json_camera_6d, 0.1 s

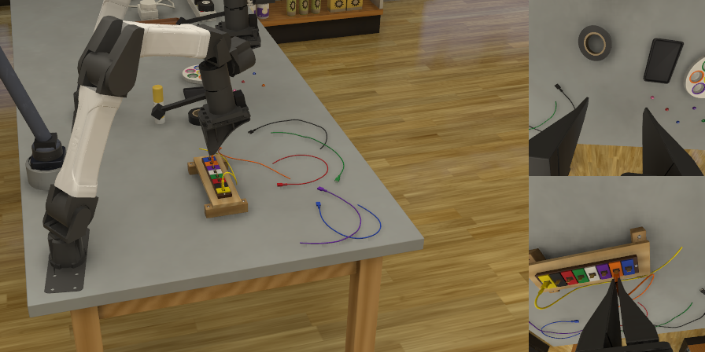R -114 -57 1785, 17 82 55, -27 -50 82, 4. L -106 -281 2053, 4 85 52, -12 -51 85, 75. Camera 960, 0 -85 -52
{"right": {"position": [-0.114, -0.057, 1.785], "rotation": [-0.947, 0.290, -0.140, -0.274, -0.500, 0.821], "gripper": 0.004}, "left": {"position": [-0.106, -0.281, 2.053], "rotation": [-0.992, 0.097, -0.080, -0.119, -0.511, 0.851], "gripper": 0.075}}

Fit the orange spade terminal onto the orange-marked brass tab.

{"right": {"position": [-0.114, -0.057, 1.785], "rotation": [-0.947, 0.287, -0.142, -0.274, -0.499, 0.822], "gripper": 0.000}, "left": {"position": [-0.106, -0.281, 2.053], "rotation": [-0.992, 0.096, -0.080, -0.118, -0.511, 0.852], "gripper": 0.075}}
